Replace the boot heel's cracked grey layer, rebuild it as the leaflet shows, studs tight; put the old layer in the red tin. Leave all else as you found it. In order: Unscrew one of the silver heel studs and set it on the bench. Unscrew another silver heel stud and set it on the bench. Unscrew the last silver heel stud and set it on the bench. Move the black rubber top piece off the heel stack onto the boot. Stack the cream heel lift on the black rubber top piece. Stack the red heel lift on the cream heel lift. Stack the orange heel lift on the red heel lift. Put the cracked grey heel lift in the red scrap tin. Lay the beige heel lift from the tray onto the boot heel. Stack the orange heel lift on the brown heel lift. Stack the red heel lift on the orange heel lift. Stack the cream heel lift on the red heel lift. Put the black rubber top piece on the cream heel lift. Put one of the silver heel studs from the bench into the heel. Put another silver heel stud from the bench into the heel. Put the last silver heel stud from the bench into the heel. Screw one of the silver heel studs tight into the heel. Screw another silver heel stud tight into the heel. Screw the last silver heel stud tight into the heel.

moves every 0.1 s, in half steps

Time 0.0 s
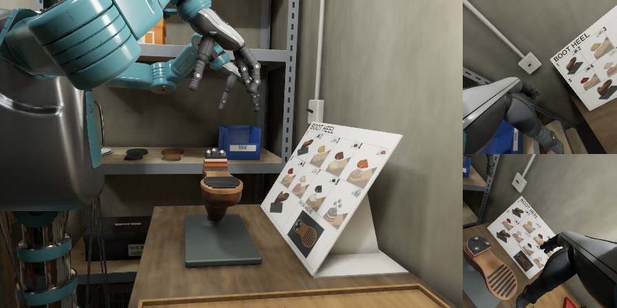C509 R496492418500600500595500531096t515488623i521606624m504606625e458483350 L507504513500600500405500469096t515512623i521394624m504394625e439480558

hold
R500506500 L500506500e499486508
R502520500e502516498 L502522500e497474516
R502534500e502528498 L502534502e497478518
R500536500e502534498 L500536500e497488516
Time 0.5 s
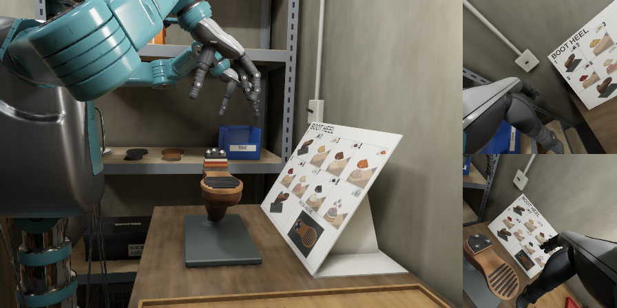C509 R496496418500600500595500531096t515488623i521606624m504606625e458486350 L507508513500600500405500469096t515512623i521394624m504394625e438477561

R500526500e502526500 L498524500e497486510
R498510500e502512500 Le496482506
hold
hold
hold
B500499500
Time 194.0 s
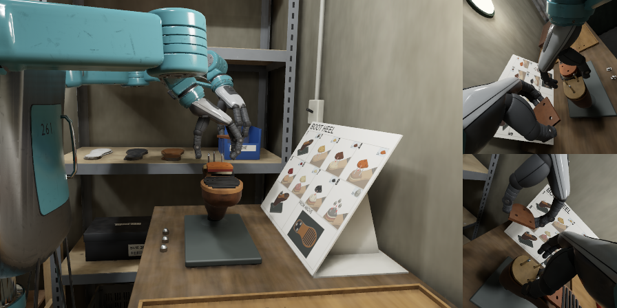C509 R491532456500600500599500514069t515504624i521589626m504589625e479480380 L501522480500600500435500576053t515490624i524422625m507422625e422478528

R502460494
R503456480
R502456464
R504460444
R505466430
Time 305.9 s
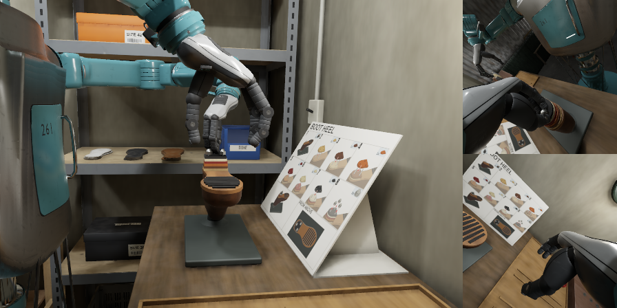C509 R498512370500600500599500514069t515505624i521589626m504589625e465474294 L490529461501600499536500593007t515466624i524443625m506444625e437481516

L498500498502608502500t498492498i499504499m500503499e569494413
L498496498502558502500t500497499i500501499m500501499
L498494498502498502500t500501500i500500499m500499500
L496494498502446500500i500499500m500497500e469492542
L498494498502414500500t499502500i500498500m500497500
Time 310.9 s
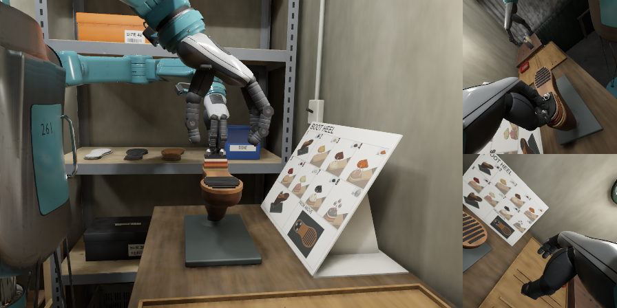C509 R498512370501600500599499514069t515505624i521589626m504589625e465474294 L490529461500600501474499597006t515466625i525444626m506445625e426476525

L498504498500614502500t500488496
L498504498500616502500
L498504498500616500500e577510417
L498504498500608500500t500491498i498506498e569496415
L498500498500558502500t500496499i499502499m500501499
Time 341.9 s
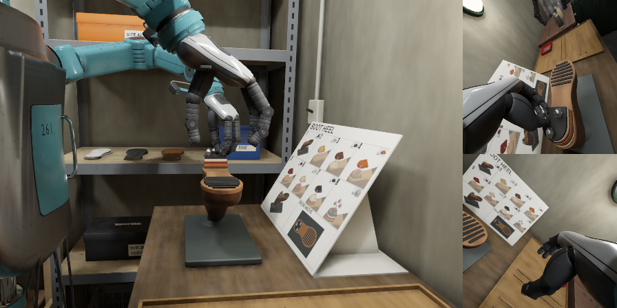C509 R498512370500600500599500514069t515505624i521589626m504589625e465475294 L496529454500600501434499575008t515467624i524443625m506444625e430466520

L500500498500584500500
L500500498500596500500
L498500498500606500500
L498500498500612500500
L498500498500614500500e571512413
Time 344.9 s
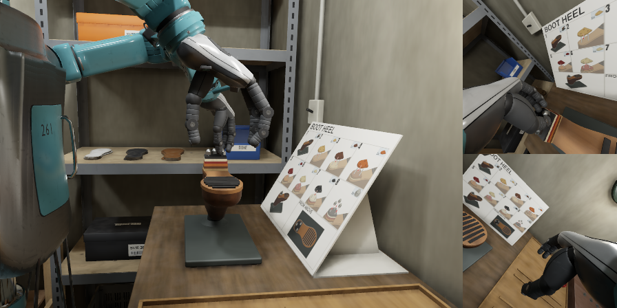C509 R498512370500600500599500514069t515505624i521589626m504589625e465475294 L495528454500600500474500404018t515470624i524437625m506436625e451462489

L498504498500414502500t501496500i500504500m500504500e520492433
L500506498500442500500
L498506500500470500500i500504500
L500504500500488500500t500502500i500505500m500504500
hold
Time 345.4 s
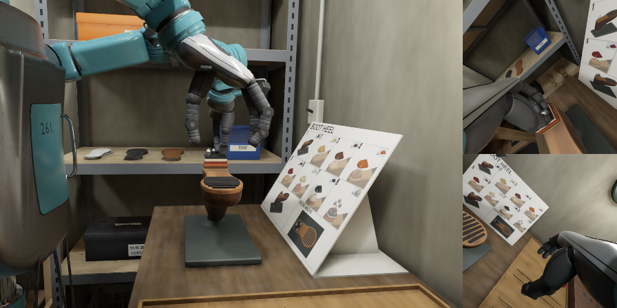C509 R498512370500600500599500514069t515505624i521589626m504589625e465474294 L495529454500600500520500402012t515467624i524440625m507440625e454462479

Li499499500m500504500
L498502500500504500500t500499500i499502499m500499500
L500502500500534500500t501494499i499503499m500501499
L502502500500578500500t501490498i499506499m499502499
L500500500500604500500i499506498m499503498e472468556
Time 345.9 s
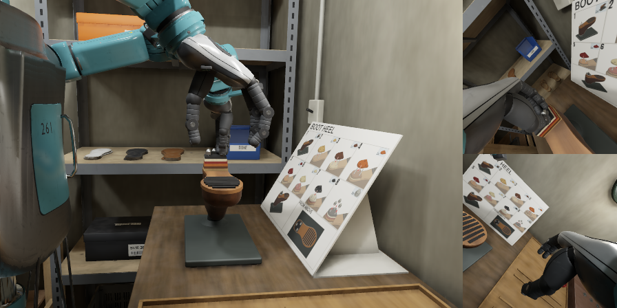C509 R498512370500600500599500514069t515505624i521589626m504589625e465474294 L495529454500600500494500400009t515467624i524442625m506443624e452460483

L500500502500612500500t500491498i499506498m500504499
L502500502500612500500e459478577
L500500500498612500500
L500500500498612500500t500491497
L500500500500612500500e442510588
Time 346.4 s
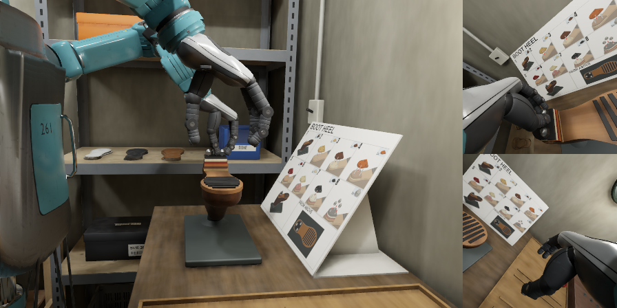C509 R498512370500600500599500514069t515505624i521589626m504589625e465474294 L495529454500600500411500454008t516466624i524443625m506444625e441456504

L500500498500610500500
L500500498500606502500e450516561
L500500500498596502500e461506541
L500500498498584500500
L500500498500574500500
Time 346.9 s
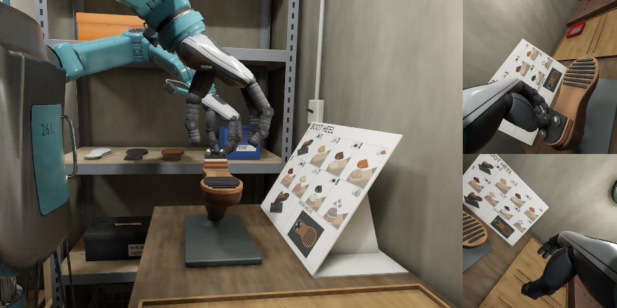C509 R498512370500600500599500514069t515505624i521589626m504589625e465475294 L495529454499600500409499542008t515466624i524443625m506443625e429459518

L500500498500572500500
L500500498500572500500e507566518
L500500498500576500500e513586513
L500500498500582500500e526590496
L500500498500596500500
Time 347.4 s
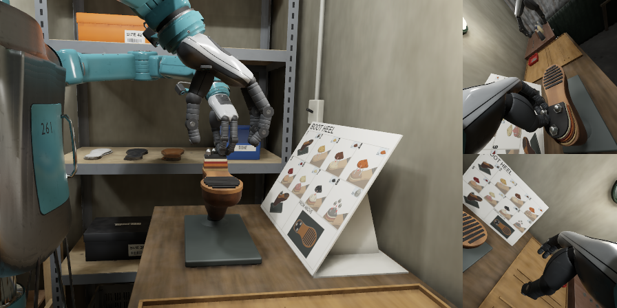C509 R498512370500600500599500514069t515505624i521589626m504589625e465474294 L496529454500600501449499586008t515467624i524443625m506444625e432476520

L500500498500608500500
L498500498500614500500
L498500498500614500500
L498500498502614500500e568494401
L498498498502592500500t500494498i499503499m500502499
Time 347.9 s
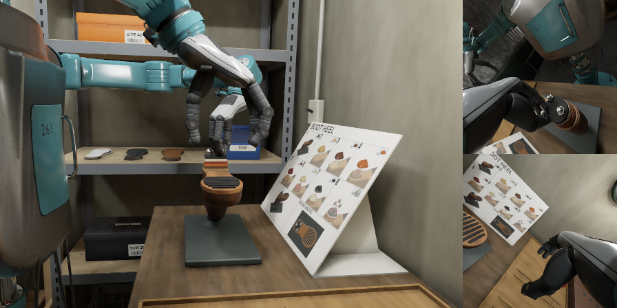C509 R498512370500600500599500514069t515505624i521589626m504589625e465475294 L495529454501600499553501585008t516467624i524444625m506444625e448483502

L500494498502536502500t500499500i500501500m500501500
L500492500504476500500t499500500i500499500m500499500e489488519
L500494500504430500500t499501500i500498500m500497500e462488563
L500496500502404500500i500498500m500497500
L500500502500394500500t500502500i500497500m500496500
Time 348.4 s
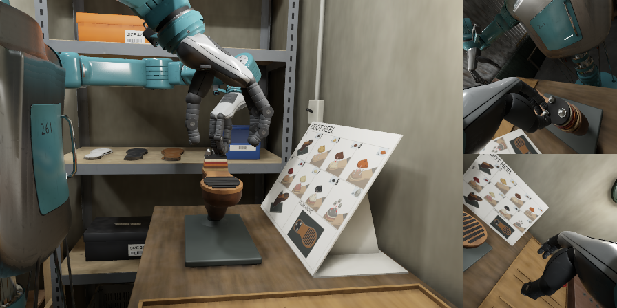C509 R498512370500600500599500514069t515505624i521589626m504589625e465474294 L495528453500600500530500595013t515470624i524442625m506442624e444481507

L500500502500394500500t501502499i500497500e433476576
L500500502500396500500
L500500500500402498500t501500500i500497500m500497500e447454544
Re500498498 L500500500500414498500t500499501i500497500m500497501e461430521
L500498500498422498500m500497501e476412498
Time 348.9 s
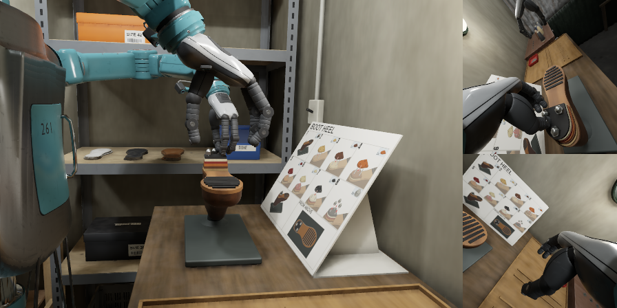C509 R498512370500600500599500514069t515505624i521589626m504589625e465474294 L496528453500600501450499586018t516471624i524438625m506438625e430470520

L500500502498426500500
L498500502500428500500
L500500500500430500500
L500500500500426500500e514470473
L500500500500416500500
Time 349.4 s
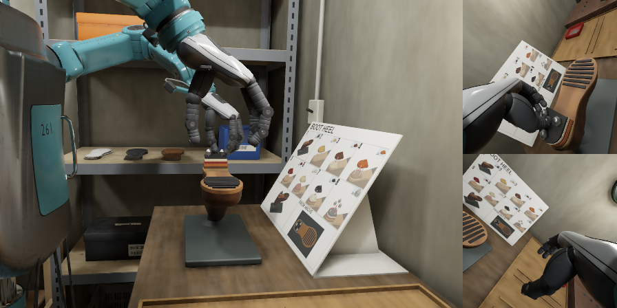C509 R498512370500600500599500514069t515505624i521589626m504589625e465475294 L495528454500600500407499537019t516470625i524436625m506436625e430456516

L502498500500406498500e537478452
L502500500500400498500
L500500498500396500500e553482420
L500500498500392500500
L500498500500392500500e548496413
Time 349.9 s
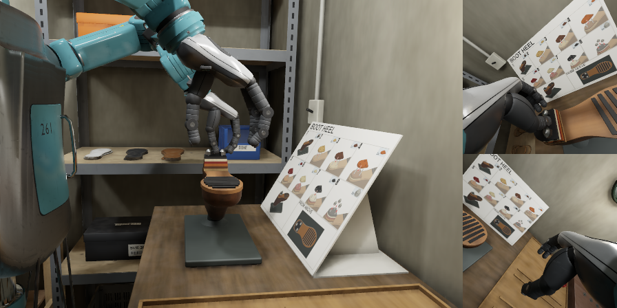C509 R498512370500600500599500514069t515505624i521589626m504589625e465475294 L496528454500600500417500443019t515470625i524436625m506436625e442451499

L498502500500394500500
L498502498500394502500
L498500498500394502500e536522430
L498502498500400502500t500496500i500503500m500504500
L498506498500426500500t500494500i500505500m500505500
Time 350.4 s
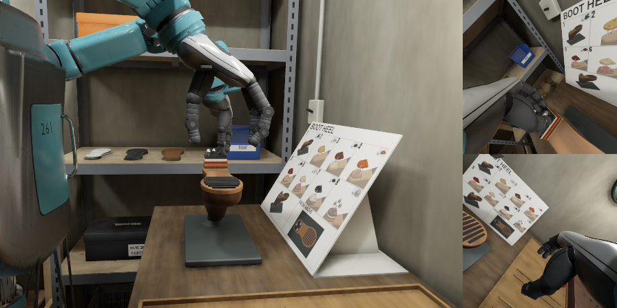C509 R498512370500600500599500514069t515505624i521589626m504589625e465474294 L496528454500600500490500400019t515470625i524436625m506436625e451456480

L498508498500454500500t500494500i500505500m500505500
L500506500500478500500t500499500i500505500m500506500
L500504500i500505500m500505500
Lt500497499i500501499m500501499
Lt501491498i499502499m500501499
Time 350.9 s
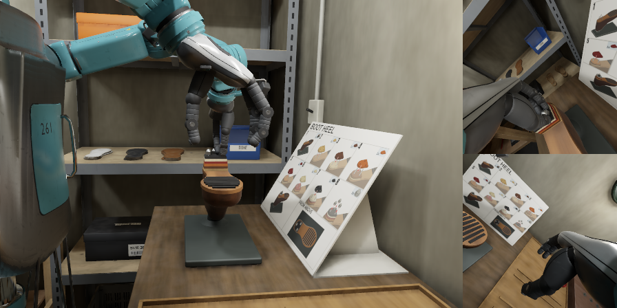C509 R498512370500600500599500514069t515505624i521589626m504589625e465474294 L495529454500600500521500402010t515468625i524442626m507443626e453459478

L500502500500512500500t501487496i499503498m500502498
L500502502500550500500t501487496i499505498m499504498
L500502502500590500500e477468542
L500500502500610500500
L502500502500614500500m500504498
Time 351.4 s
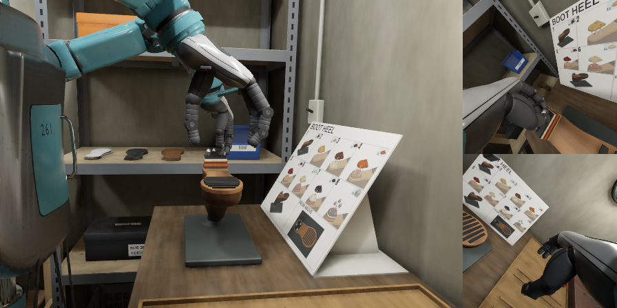C509 R498512370500600500599500514069t515505624i521589626m504589625e465475294 L495529453500600500467500406007t515465624i524442625m506443625e449454485

L502500502500614500500e457482581
L502500502500614500500
L502502502500616500500e446504592
L502502500500616500500
L502502500500612500500e445518578
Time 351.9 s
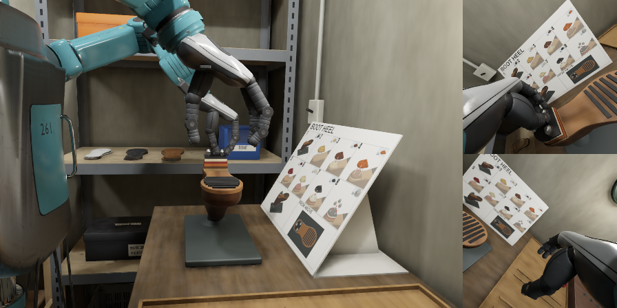C509 R498512370500600500599500514069t515505624i521589626m504589625e465475294 L495529454500600500402500480007t516465624i524442625m506443625e436453507

L502502500500608500500e453510555
L502502498498594500500
L502500498498580500500
L502500498498572498500t498489497e492536525
L502500496498570498500e500570530
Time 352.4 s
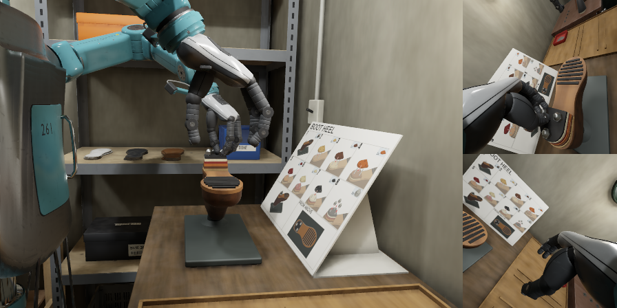C509 R498512370500600500599500514069t515505624i521589626m504589625e465475294 L495529454499600501415499553007t516465624i524442625m506443625e429458518

Re498500500 L502500496500574500500e510594525
L502500498498576500500e519598511
L502500498498588500500e533588488
L500500498500602500500
L500500496500612500500
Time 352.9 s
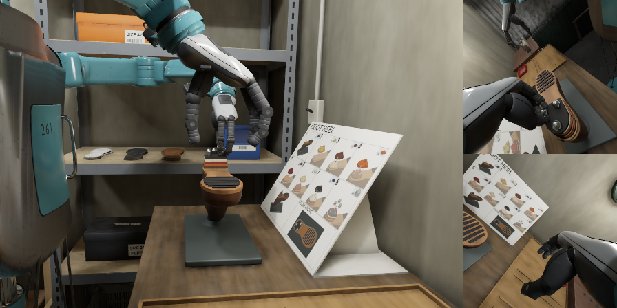C509 R498512370500600500599500514069t515505624i521589626m504589625e465475294 L495529454500600501481499598007t515465625i524443625m506443625e435479517

L500500496498614500500
L500500496498614502500e570508405
L498500496500612502500t500490497i499503499m500503499e567490395
L498498496500570500500t500495499i499501500m500502500
L498494496500510500500t499500500i500499500m500499500
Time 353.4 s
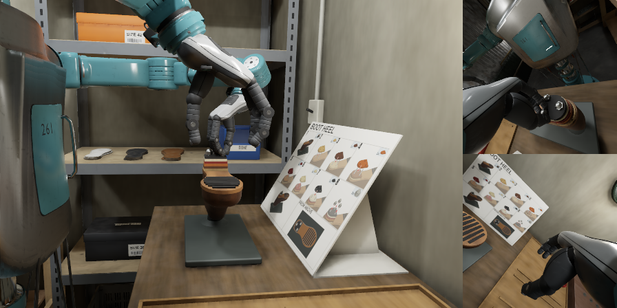C509 R498512370500600500599500514069t515505624i521589626m504589625e465475294 L496529454500600499567500575008t515466625i524442625m506443625e451481497

L498492498502454500500t499500500
L500496498502418500500t500501500i500498500m500497500e458492571
L500498498500400500500t500501499i500497500m500497500
L498498500500394500500t501503499i500496500m500496500
L498498502500394500500t501503499m500496500e436474568
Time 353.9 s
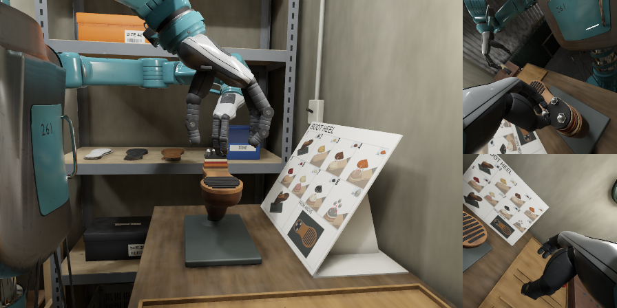C509 R498512370500600500599500514069t515505624i521589626m504589625e465475294 L496528453500600501503499600015t514470625i524439625m506439625e439480513

L500500502498398500500i500498500
L502500500498406498500t501500500e456450533
L500500500498416498500t500499500i500499500m500499500
L500498500498422498500t500499500e476442506
L500498500498424500500
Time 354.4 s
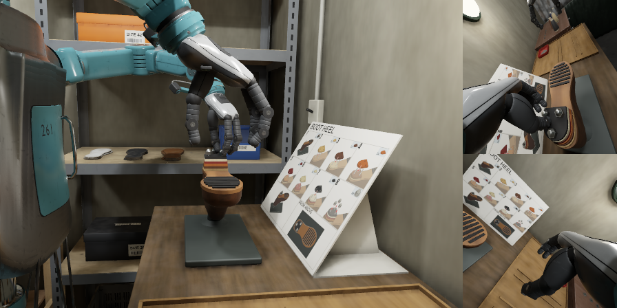C509 R498512370500600500599500514069t515505624i521589626m504589625e465475294 L496528454500600500428500570019t515471624i524437625m506436625e429467521

L500500500500424500500e503448480
L500500500500422500500
L500498500500414500500
L500500502500404500500e537480456
L502500500500398498500
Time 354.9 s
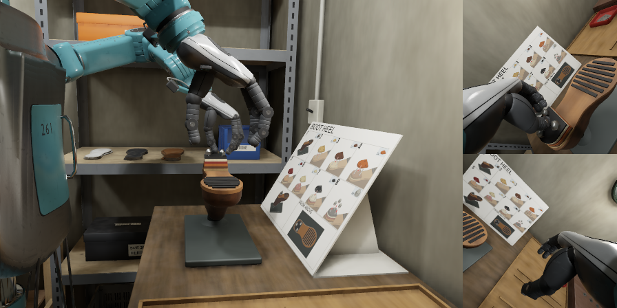C509 R498512370500600500599500514069t515505624i521589626m504589625e465475294 L495528454499600500401499510019t514470624i524436625m506436625e433458514

L502500498500396498500e555482424
L500500496500394500500t503501500
L498500500500392500500e553496414
L498500500500394502500
L498500500500394502500e541510421
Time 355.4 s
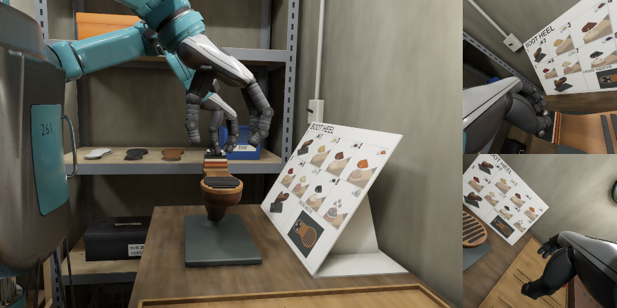C509 R498512370500600500599500514069t515505624i521589626m504589625e465475294 L496528454501600500442500419019t515471624i524436625m506436625e447456494

L498500498500394502500
L498502498502398502500t500499500m500501500
L498506498500420502500t500496500i500503500m500504500
L500508498500446500500
L500506500500474500500t500496500i500503500m500504500
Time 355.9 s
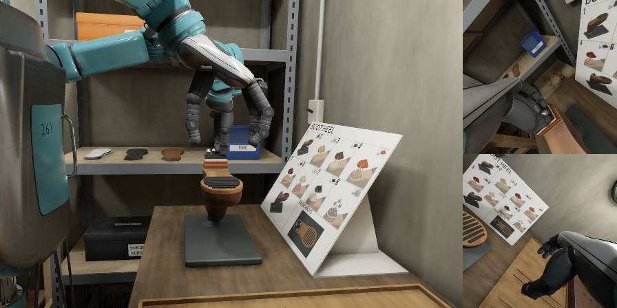C509 R498512370500600500599500514069t515505624i521589626m504589625e465475294 L496529454500600500517500401015t515468624i524438625m506438625e454462480

L498504498500492500500t500501500i500504500m500505500
hold
Li500504500m500505500
L500504500500506500500i500499500m501500500
L500504500500542500500t500496499i499501499m500501499e491484517
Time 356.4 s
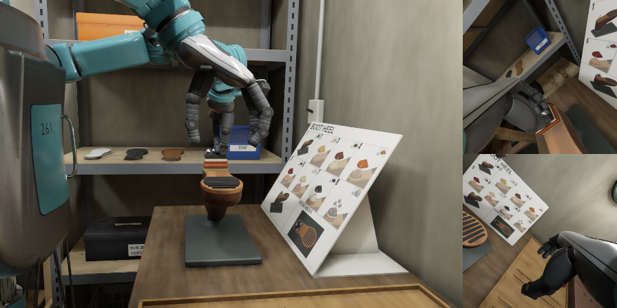C509 R498512370500600500599500514069t515505624i521589626m504589625e465475294 L495529454500600500520500402011t515469624i524442625m506444625e454463480

L502502500498584500500t501492498i499502499m500502498
L502500500498608500500t501491498i499504499m499503499
L502500500500614500500t500491498m500503499e462470571
L502500500500614500500
L502500500500612500500i499504499m500504499
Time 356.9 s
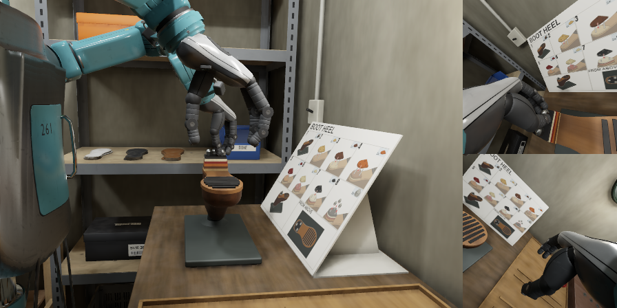C509 R498512370500600500599500514069t515505624i521589626m504589625e465475294 L495529454500600500442500419008t516466624i524442625m506444625e446456495

L502500500498612500500m500504498e446502588
L502502500500612500500
L500502498500608500500
L500502498500604502500e452518559
L500502498498594502500e464502534
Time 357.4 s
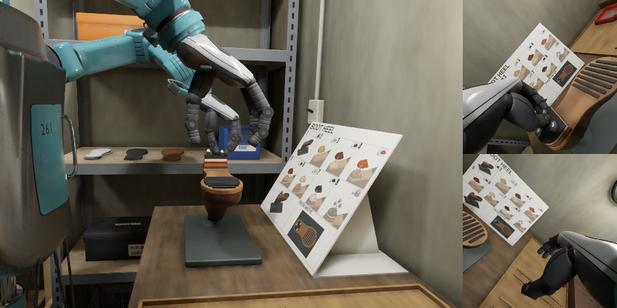C509 R498512370500600500599500514069t515505624i521589626m504589625e465475294 L496529454500600501401500515009t516467624i523442625m507444625e432459515

L498502496498582500500
L500502496500574500500
L500502498500572500500
Re498500500 L500500496500574500500e509570515
L500500496500576500500e517594511
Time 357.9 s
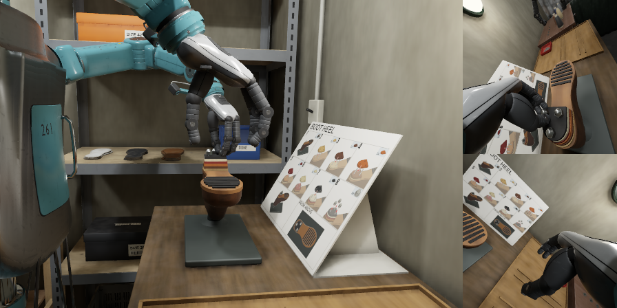C509 R498512370500600500599500514069t515505624i521589626m504589625e465475294 L496529454500600500430500571008t516467624i523442625m507444625e430467520

L500500498500584500500e530592492
L498500498500598500500t499491497i500503499
L498500498500610500500
L498500498500614500500
L498500498502616500500e572508407
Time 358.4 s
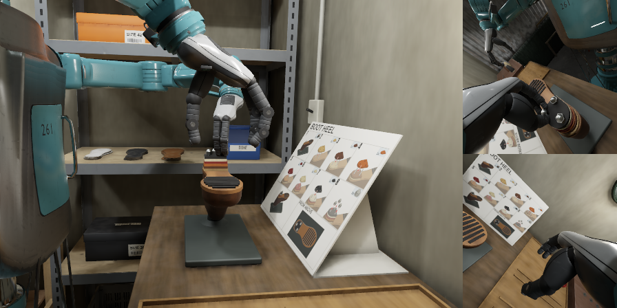C509 R498512370500600500599500514069t515505624i521589626m504589625e465475294 L496529454501600499518500598008t515467624i524443625m507444625e442483511

L498500498502616500500e569490395
L498498498502582502500t499496499i500502499m500502499
L498494498502522502500t500499500i500499500m500499500
L498492500504464500500t500501500
L500494500504422500500i500498500m500498500e456490571
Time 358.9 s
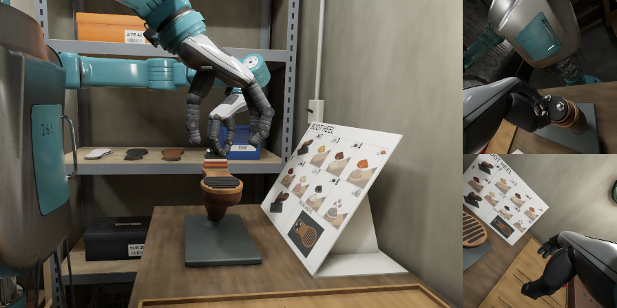C509 R498512370500600500599500514069t515505624i521589626m504589625e465475294 L495529453500600500558500581011t515469624i524442625m507443625e449482500

L500498500502402500500t500501499i500497500m500497500
L500500502500396500500t500502500i500497500m500496500
L500500502500394500500t500503500i500497500e435478572
L500500502500396498500t500502500i500498500m500497500
L500500500498404498500t501500500i500498500m500497500e452448537
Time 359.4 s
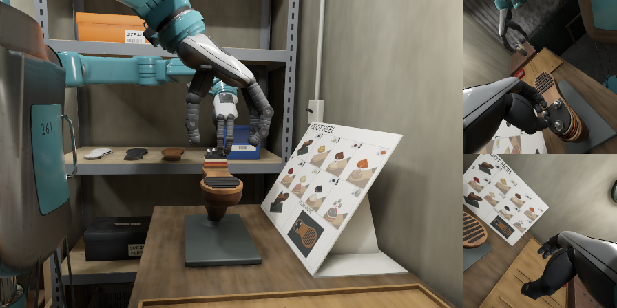C509 R498512370500600500599500514069t515505624i521589626m504589625e465475294 L496528454500600501470499595018t515471624i524438625m507439624e434477519

Re500500498 L500500500498416498500t500499500e465424514
L500498500498424500500m500498501e478412495
L500500500500428500500i500499501
L498502502500428500500
L500500502500428500500
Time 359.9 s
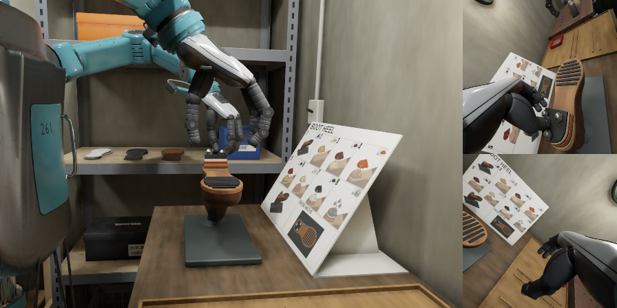C509 R498512370500600500599500514069t515505624i521589626m504589625e465475294 L496528453500600501419500558019t515471624i524436625m507436625e429458518

L500498500500422500500
L502498500500412500500e527474460
L502498500500402498500
L500500500500396498500
L500500498500394498500t502501501e553482418
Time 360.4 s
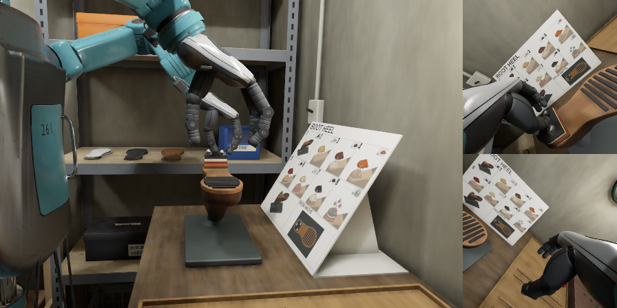C509 R498512370500600500599500514069t515505624i521589626m504589625e465475294 L496528454500600500404500474019t514470624i524436626m507436625e437453507

L500500500500394500500
L500500500500394502500
L498502498500392502500e545512419
L498502498500392502500
L498502498500394502500
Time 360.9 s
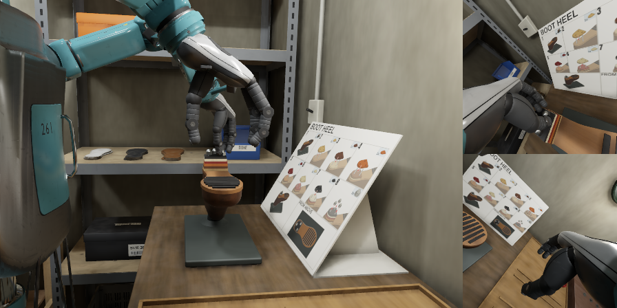C509 R498512370500600500599500514069t515505624i521589626m504589625e465475294 L496528454501600500468500405020t515471625i524436626m507436625e449454486

L498502498500408502500t500494500i500507500m500505500e525524446
L498506498502434500500
L498508498502462500500t500494500i500507500m500506500
L498506500500484500500t500499500i500507500m500506500
Lt500500499i499502499m500506500
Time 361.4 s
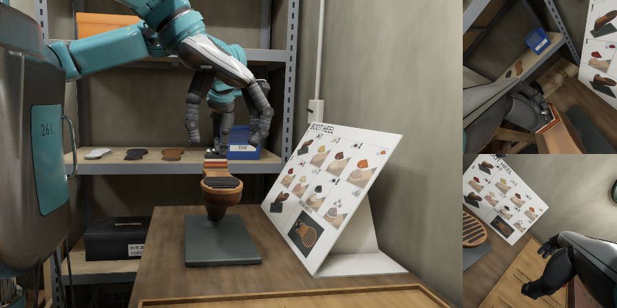C509 R498512370500600500599500514069t515505624i521589626m504589625e465475294 L495529454501600500520500402009t515467625i525443627m507442626e453458477

L500504500t501494498i499504498m500501499
Lt501489497i499504498m499501498
Lt502485496i499506498m499502498
L500502500500522500500m499504498
L500502502500564500500i498507498
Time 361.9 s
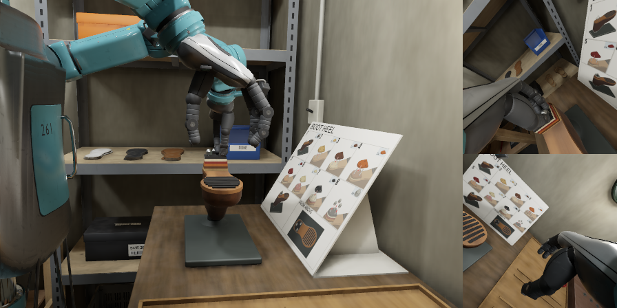C509 R498512370500600500599500514069t515505624i521589626m504589625e465475294 L495529454500600501515500401007t515465624i525443626m506443625e453458478

L500502502500598500500
L500502502500612502500t501488496e466470568
L502502502500616502500
L502502502500616502500e455486583
L500502502498614500500
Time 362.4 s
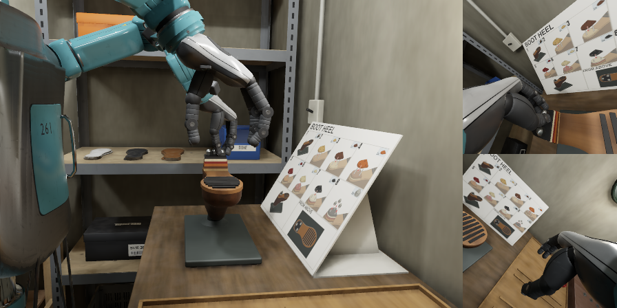C509 R498512370500600500599500514069t515505624i521589626m504589625e465475294 L495529454500600501427500432007t516466624i524443626m506443625e444452495

L500502500498614500500e444506592
L502502500500614500500t499488496
L500502500500612500500e447516572
L500504500500604500500e457506547
L500504498498590500500
